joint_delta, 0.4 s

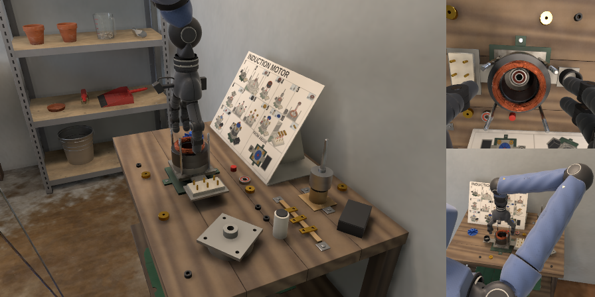R joints 123 23 -120 117 -63 20 86, 661 -54 133, -1 0 -100, -8 100 0, 114, tips 0 -69 177, 15 67 178, -15 67 178. Torso joints 624. Base. Camera 481 -882 542, 28 84 -47, 95 -31 0

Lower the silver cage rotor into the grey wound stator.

R540509518492478551501471t500513500i500482500m500483500
